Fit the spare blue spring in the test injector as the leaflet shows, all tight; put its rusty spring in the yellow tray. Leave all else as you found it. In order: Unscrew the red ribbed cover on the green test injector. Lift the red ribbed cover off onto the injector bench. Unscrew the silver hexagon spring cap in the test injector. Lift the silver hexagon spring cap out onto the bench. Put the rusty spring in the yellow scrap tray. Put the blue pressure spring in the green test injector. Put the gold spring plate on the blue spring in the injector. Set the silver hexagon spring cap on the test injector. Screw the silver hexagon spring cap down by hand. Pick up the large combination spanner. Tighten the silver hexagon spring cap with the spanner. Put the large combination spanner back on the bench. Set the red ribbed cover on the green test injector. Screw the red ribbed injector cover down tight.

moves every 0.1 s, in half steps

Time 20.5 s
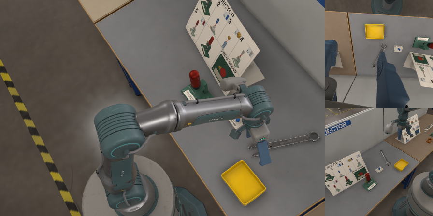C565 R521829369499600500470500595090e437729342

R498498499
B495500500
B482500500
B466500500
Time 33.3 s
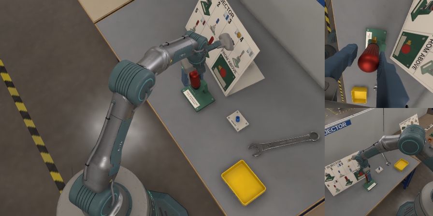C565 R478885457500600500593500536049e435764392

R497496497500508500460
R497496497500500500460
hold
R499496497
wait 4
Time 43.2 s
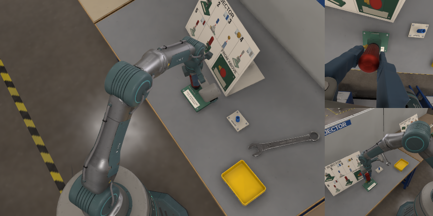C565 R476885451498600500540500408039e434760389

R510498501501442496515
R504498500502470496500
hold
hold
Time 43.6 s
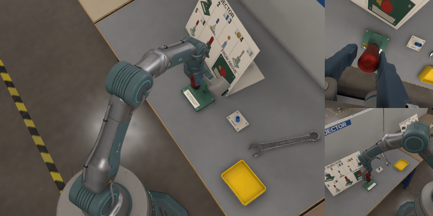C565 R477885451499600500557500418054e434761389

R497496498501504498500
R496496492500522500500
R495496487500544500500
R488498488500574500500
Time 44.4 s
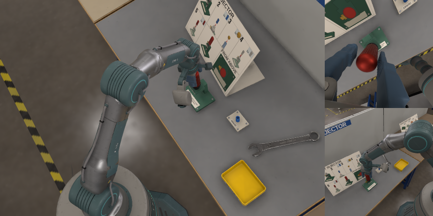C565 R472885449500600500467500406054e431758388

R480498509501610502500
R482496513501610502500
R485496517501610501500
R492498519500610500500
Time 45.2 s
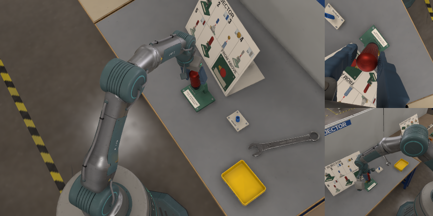C565 R469885458500600499414500552054e430761393

R513498514503610501500
R517496512502610499500
R517496507501608498500
R519496504503608499500
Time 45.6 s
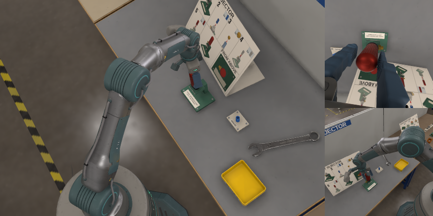C565 R473885461500600500480500598054e432764394

R521496498502610501500
R521496494502610500500
R521498490500610500500
R516498486500608500500
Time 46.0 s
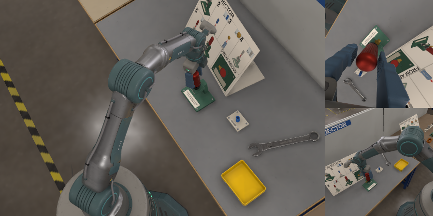C565 R478885460499600500560501580054e434765394

R513498483499604498500
R505496482500584497500
R499496484501558498460
R497496489500530500460
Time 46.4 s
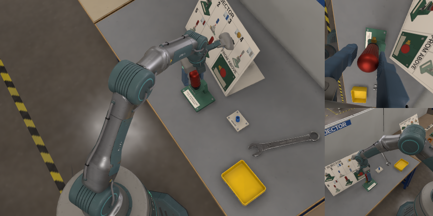C565 R479885457500600500593500536052e435764392

R498496495500508500460
R499498497500500500460
R500498500501498498490
R500498500501500498490
R500498500501500498490
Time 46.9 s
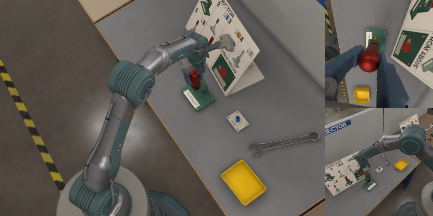C565 R478885457499600500594501535039e435764392

hold
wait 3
R499498502501478498500
R496498505501454498500
R492498507501424498500
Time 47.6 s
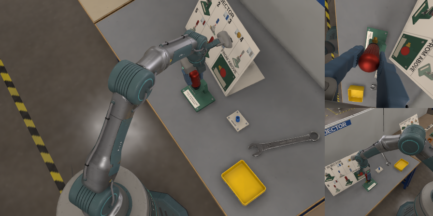C565 R478885457499600500587501550039e435764393

R490498510501402498500
R485498509501392498500
R482498507502390499500
R480498501502390499500
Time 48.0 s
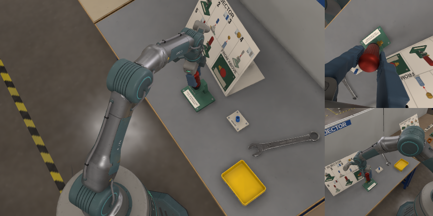C565 R475885460500600500526500596039e433765394

R481498497502390499500
R482498493502390500500
R483498489500390500500
R486498486500390500500
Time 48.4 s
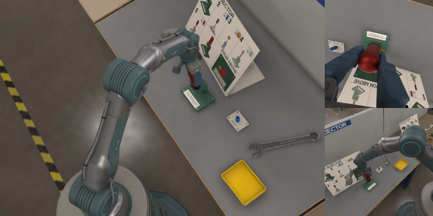C565 R471885459500600500446500584039e431763393

R488498482500392500500
R491498480500392500500
R496498479500390500500
R500498478500390500500
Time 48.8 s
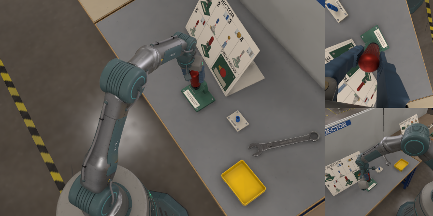C565 R469885456500600500401500517039e430760392

R502498477500390500500
R507498478498392498500
R511498480499392498500
R515498483498392499500
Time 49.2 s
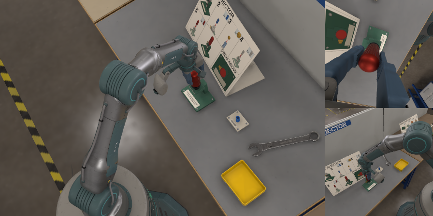C565 R470885452499600501421500438039e431759389

R517498485498392499500
R519498489500392497500
R521498493500390496500
R520498498499390496500
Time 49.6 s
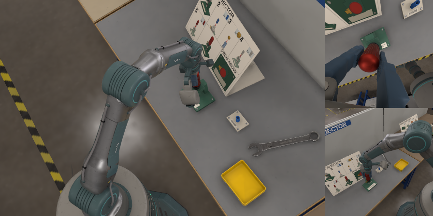C565 R473884450499600500493500400039e433759389

R520498501500396496500
R516498502501418496500
R510498501501444496500
R506494501502470496500
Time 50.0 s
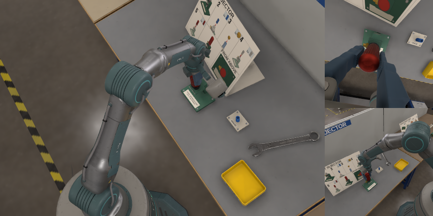C565 R476884451499600499554500416039e434760389

R503492499
hold
R501492498
hold
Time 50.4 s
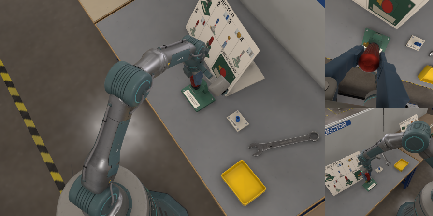C565 R476884451500600500558500418039e434760389

hold
hold
R500480497
R500460497
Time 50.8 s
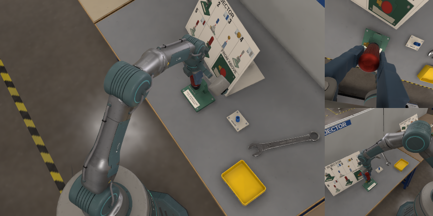C565 R476882451500600500558500418039e433759389

R500442497
R500434497
R500430497
R499432494500506500500
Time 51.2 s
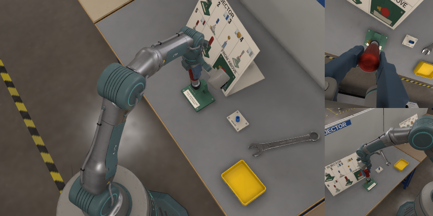C565 R476868451500600500557500418039e430754384

R493440478500534500500
R488454458500568500500
R481480444500592500500
R480510439499604502500
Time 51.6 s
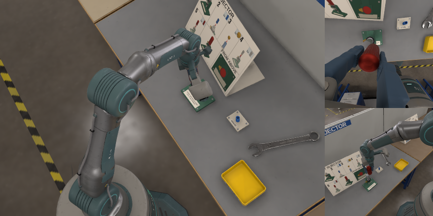C565 R474862442501600501506500400039e426747377

R479534442500608502500
R482548447500608502500
R483564449500610502500
R483578451501610502500
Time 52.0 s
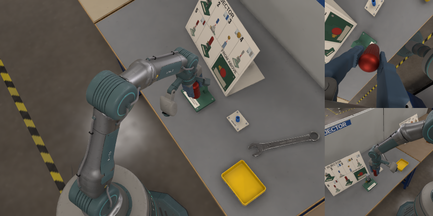C565 R470872432500600500438500421039e426745374

R485592456500608500500
R491602458500604500500
R494606460502598501500
R497604463502588501500
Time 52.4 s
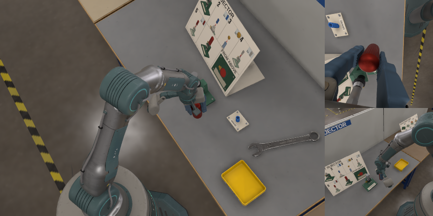C565 R468897422500600500400500497039e433752380

R497594471502568500500
R499580482502546500500
R498556490500524500500
R499534494500508500500
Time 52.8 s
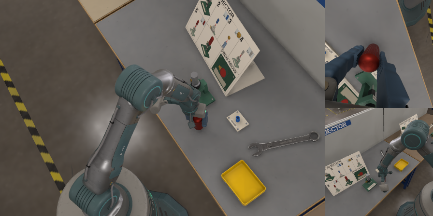C565 R468913419500600500404500526039e441762387

R499518496
R499510498
R499504498
hold
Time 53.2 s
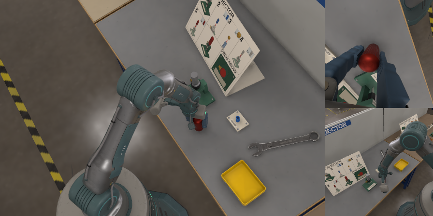C565 R468915419500600500404500527039e442764388

hold
R499498498500500500500
hold
hold
hold
R499496498
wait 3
R497498497500500500515
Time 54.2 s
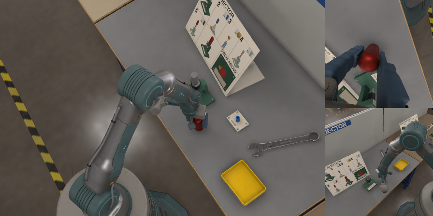C565 R468915419500600500404500527039e442764388

hold
hold
hold
R498494499
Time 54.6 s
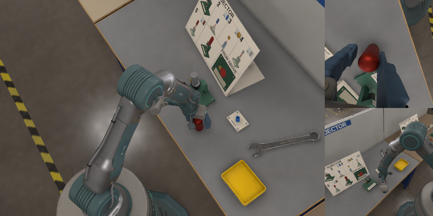C565 R468916419500600500404500527054e442764388

R496480499
R492462500
R494434500
R496410501500502500495
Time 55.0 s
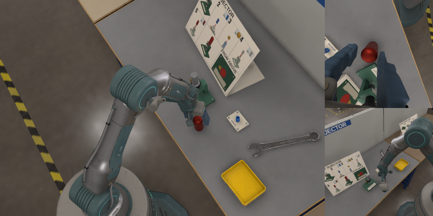C565 R467905420500600500404500527054e438759384

R500396506500512500500
R502396520501528502500
R506400546501556502500
R510410569500582500500
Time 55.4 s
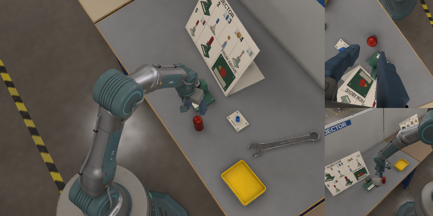C565 R468886425500600501412500548049e430748376

R513426584500598500500
R516442589501608502495
R518456587502610501500
R521466582502610501500
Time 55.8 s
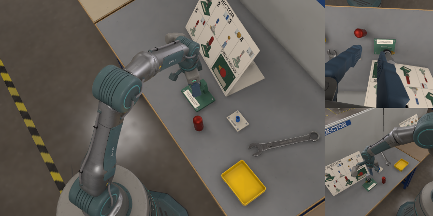C565 R472872446500600500482500598044e428751381

R521476577502610501500
R519488568502602498500
R512506545502570498500
R506518523502538499500
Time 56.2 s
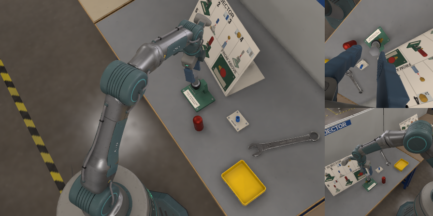C565 R476872459500600499544501590044e431758389

R501514508502514499500
hold
hold
hold
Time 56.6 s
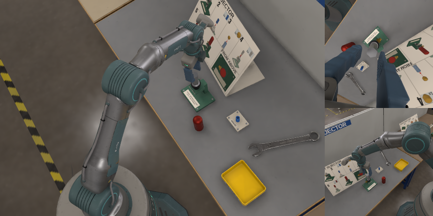C565 R476873459500600500547500588044e432760390

hold
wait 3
R497514495500502500496
R495534494
R494542494
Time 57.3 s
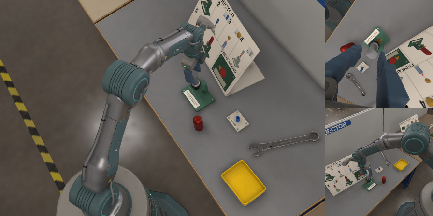C565 R476877459500600500548500588043e432761391

R497536495
R497520495
R496506493
hold
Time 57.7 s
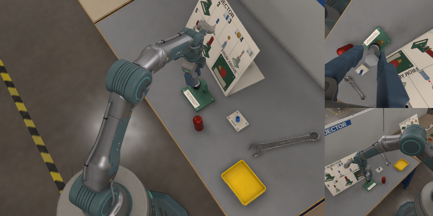C565 R475883458500600500548500588040e433763392

hold
R498498496500500500477
hold
hold
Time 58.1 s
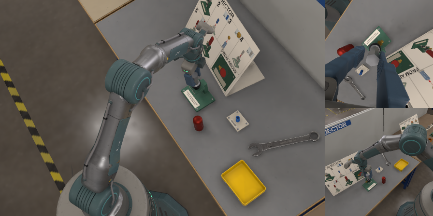C565 R475883458500600500548500588028e433763392

hold
hold
hold
R497496499502478499500
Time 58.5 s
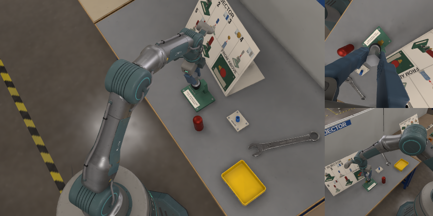C565 R475883458500600500546500589026e433763392

R496496500502454499500
R491496500500424500500
R489496498500402500500
R487496496500392500500
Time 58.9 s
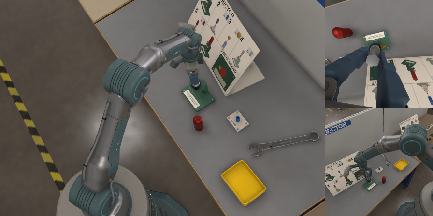C565 R473883458500600500486500599026e432762392

R488496494500390500500
R488496491500390498500
R490496488501390498500
R493496487500390500500
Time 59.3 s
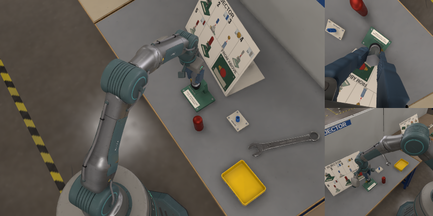C565 R471883457500600500417500556026e431761392

R494496487500390500500
R497496486500390500500
R500496485499390498500
R503496486498390498500
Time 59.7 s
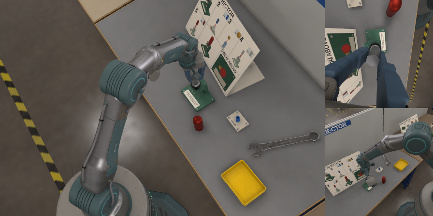C565 R470883455500600501401500486026e430759390

R506496487498390498500
R507496488499390497500
R509496489499390497500
R511496491500390497500
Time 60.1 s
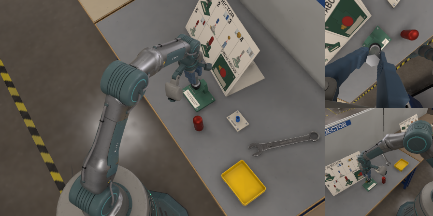C565 R472883452499600500453500412026e431759389

R513496494501390497500
R512496497499390498500
R512496500500394498500
R510496500500416498500
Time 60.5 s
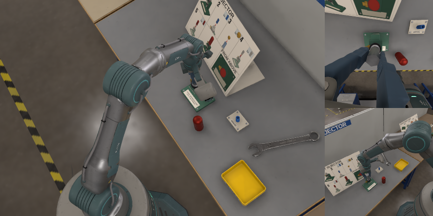C565 R475883452499600500531500405026e433759389

R506496499500442498500
R503496499501470498500
R501496498
hold
hold
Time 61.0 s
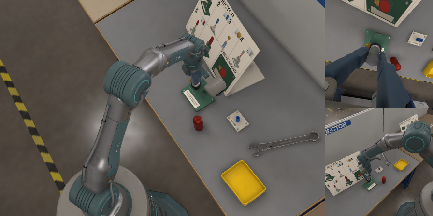C565 R475883452499600500549500413026e433760389

R499496497501500498513
hold
hold
hold
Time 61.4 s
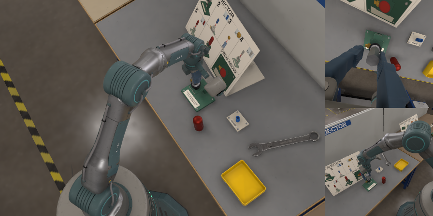C565 R475882452499600500549500413040e433760389

R498498496501512498500
R496498491501534498500
R493496487500562500500
R487496490500592500500
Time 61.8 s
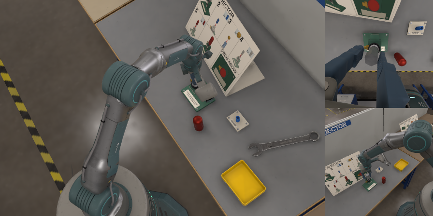C565 R475882451500600500516500401040e432759388

R483498495500610500500
R480498501500616500500
R481498505500616502500
R483498507501616502500
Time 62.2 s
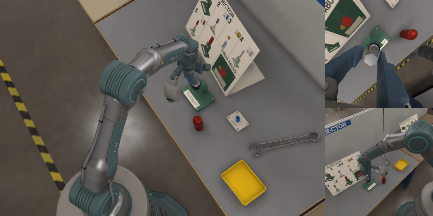C565 R471882452500600500435500424040e430758389

R488498511501616502500
R491496513501616501500
R494496515502616501500
R497496516502616501500
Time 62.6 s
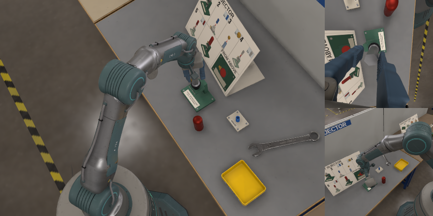C565 R469882455500600500400500502040e430759390

R501498514502616500500
R504498514502616500500
R509496512503616501500
R512496511503614501500
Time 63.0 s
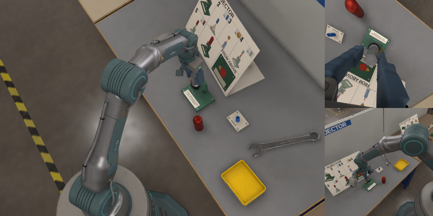C565 R471882458500600500438500579040e430761392

R516496507501614499500
R515498502500616500500
R515496499502616501500
R517498494502616500500
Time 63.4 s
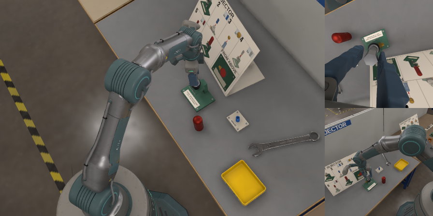C565 R475883459499600500521500598040e432763393

R517496490502616498500
R515496489501616497500
R510496485502616499500
R506498483500616500500
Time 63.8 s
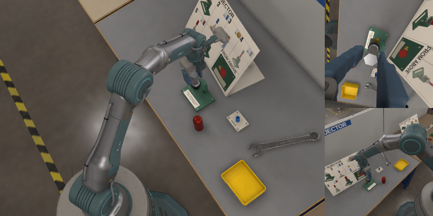C565 R477882457500600500583500555040e434763392

R501498484500600500500
R495498485500574500500
R492496490500546500478
hold
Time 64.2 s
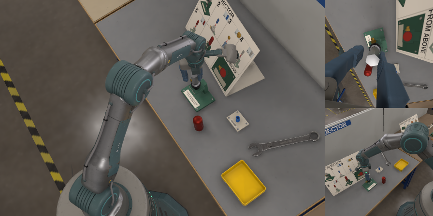C565 R477883455500600501600500498033e434761390

hold
hold
hold
hold
R500496498500490498500
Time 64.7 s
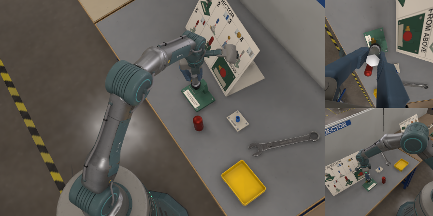C565 R477883455500600500600500499026e434761391

R498496500500468498500
R498496504500438498500
R495496508498408498500
R492496508499390498500
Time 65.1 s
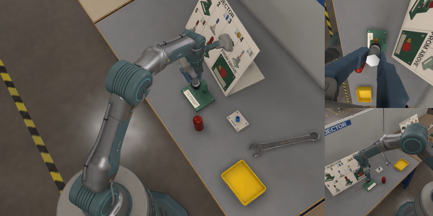C565 R477882457500600500591500542027e434762391

R490496507501384498500
R489496504501384498500
R487496503502384499500
R487496500502384499500
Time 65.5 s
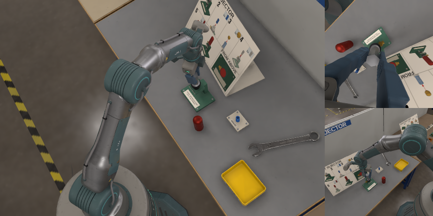C565 R475882458500600500536500593026e432762392

R487496497500384500500
R488496494500386500500
R487496491500386500500
R490496489500384500500
